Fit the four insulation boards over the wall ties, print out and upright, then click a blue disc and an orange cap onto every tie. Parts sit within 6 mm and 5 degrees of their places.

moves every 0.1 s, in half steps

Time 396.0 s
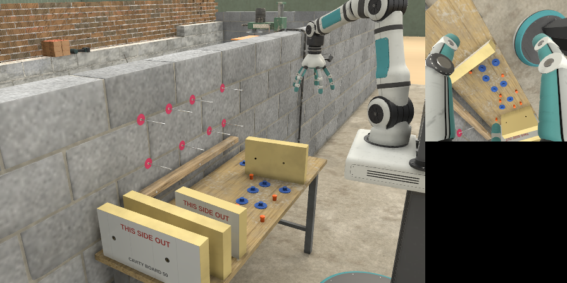C521 R612594674500600500456500410158t500410647i585472647m553573647r447573647l415472647e645506581

R502498499
B504501498
B513504494
B526508488
B537511483
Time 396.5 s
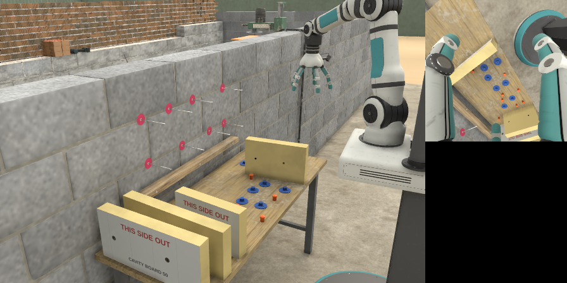C521 R608594676500600500453500411158t500410647i585472647m553573647r447573647l415472647e640506582

B544512480
B546512480
B542511481
B533509484
B522506489
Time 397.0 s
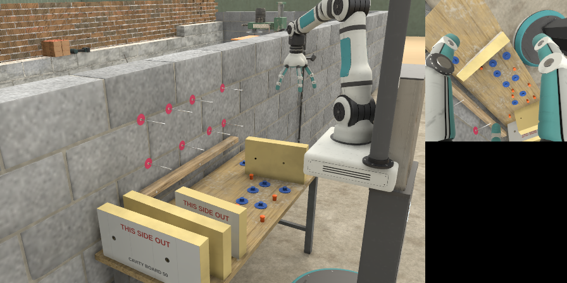C521 R593594685500600500448500415158t500410647i585472647m553573647r447573647l415472647e619506589

hold
hold
hold
hold
hold
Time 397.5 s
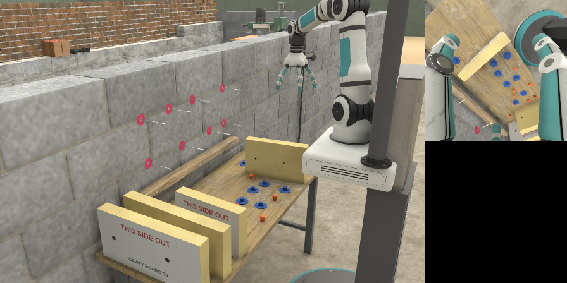C521 R594594685500600500447500415158t500410647i585472647m553573647r447573647l415472647e617506589

hold
hold
hold
hold
R501492499e500494500
R501480499e500482500
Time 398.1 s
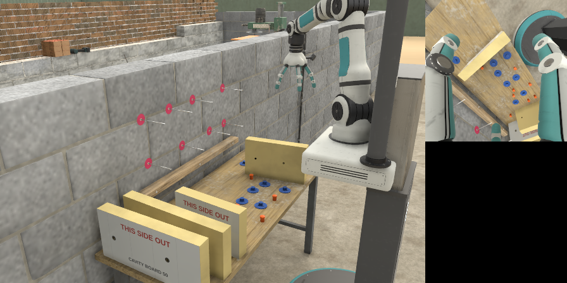C521 R593593685500600500447500415158t500410647i585472647m553573647r447573647l415472647e617506589

R501468499e500468500
R501458499e500460500
R501448499e501458499
R500448500e501458499
R500454500e500458500
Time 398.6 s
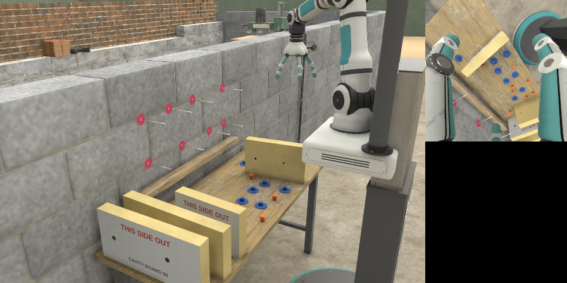C521 R593581685500600500447500415158t500410647i585472647m553573647r447573647l415472647e617496589

R501458499e500458500
R501458499e500458500
R501458499e500458500
R501458499e500458500
R501458499e500458500
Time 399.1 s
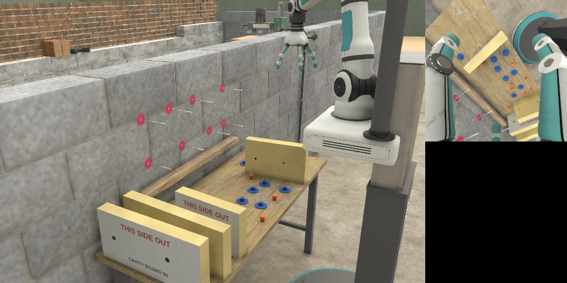C521 R593570685500600500447500415158t500410647i585472647m553573647r447573647l415472647e617485589

R501456499e500458500
R501456499e500458500
R501458499e500458500
R500458500e499458501
R500460500e500458503
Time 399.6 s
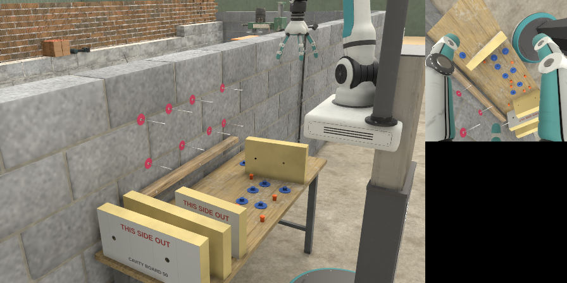C521 R593559685500600500447500415158t500410647i585472647m553573647r447573647l415472647e617473589

R501468499e500458503
R501482499e500472503
hold
R501498499
hold
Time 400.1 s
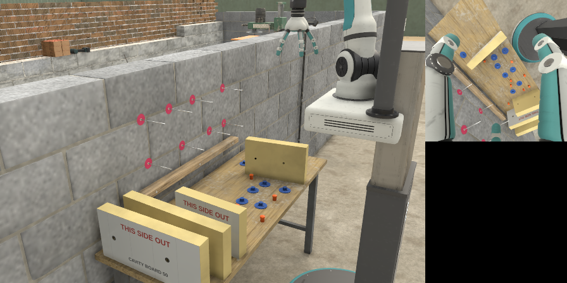C521 R593556685500600500447500415158t500410647i585472647m553573647r447573647l415472647e617468590

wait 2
Ri501500500l499500500
Ri507498497l493498497
Ri514496493l486496493
Ri523493485l477493485
Ri519494487l481494487
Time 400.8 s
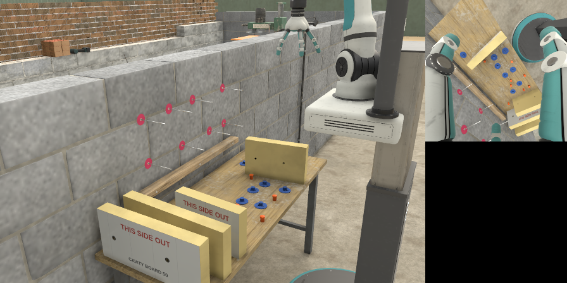C521 R593555685500600500447500415158t500410647i598468640m553573647r447573647l402468640e617468589

hold
Ri507497494l493497494
hold
hold
R496530504t500503500m498498500r502498500
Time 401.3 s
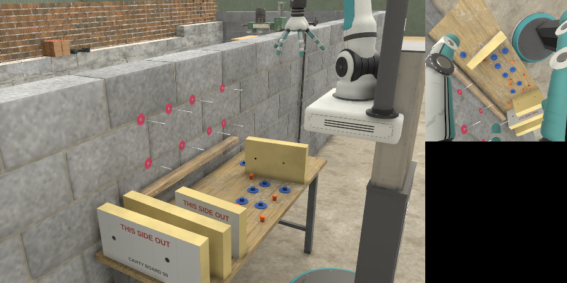C521 R593556685500600500447500415158t500410647i612463630m553573647r447573647l388463630e617468589

R491562508497498500500t500506500m496495500r504495500
R485588514496496498500t500509500m495493500r505493500
R484600515496496498500t500510500m494492500r506492500
R484608515497496500500t500510500m494491500r506491500
R485608514497496500500t500507500m494491500r506491500
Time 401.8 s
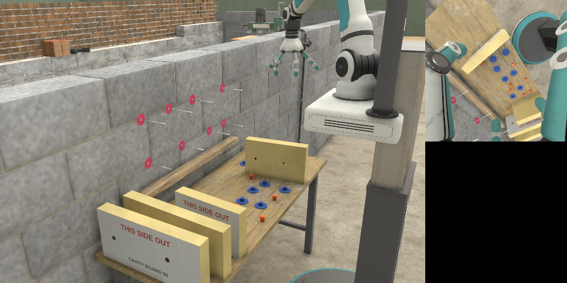C521 R589582689501600496450497413135t500424647i612463629m544561647r456561647l388463629e613472602

R484608512t500505500m494491500r506491500
R485608511500498500500t500505500m494491500r506491500
R484608509501496501500t500506500m494491500r506491500
R485608508501496501500t500507500m493491500r507491500
R487606507t500508500m493491500r507491500
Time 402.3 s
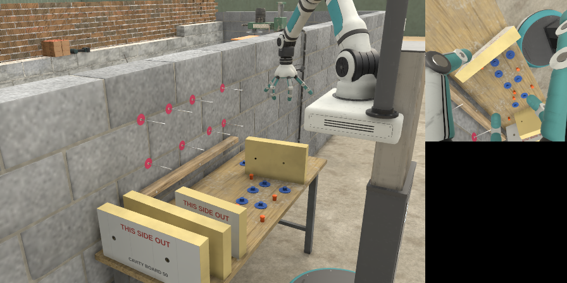C521 R585612692501600495453496412108t500433647i612463629m535548647r465548647l388463629e607482619

R487606507503498500500t500508500m493491500r507491500
R486608505504496502500t500508500m493491500r507491500
R486608502506496503500t500508500m497496500r503496500
R487606501506496503500t500508500m497496500r503496500
R489602502506496500500t500509500
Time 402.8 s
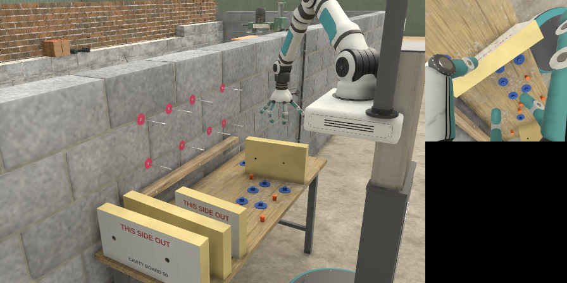C521 R581641694500600498456498410084t500446647i612463629m528539647r472539647l388463629e601496634

R491588502506498500500t500505500
R496568498t500505500
R500536497t500503499m498497499r502497499
Rt500511497i497501503m494491497r506491497l503501503
R501498499t500503500i501500500m500500499r500500499l499500500
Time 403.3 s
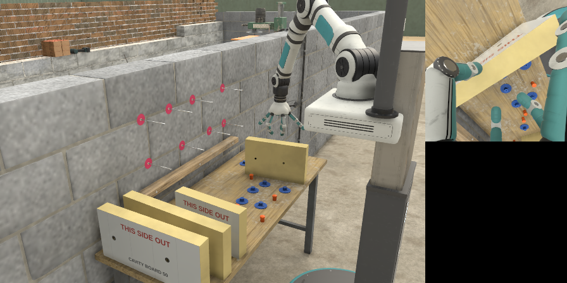C521 R580653694500600500456500410068t500456645i612463630m524533645r476533645l388463630e598506640

Rm502502501r499502501
hold
hold
R500496497m500501500r499501500
hold
R503496497
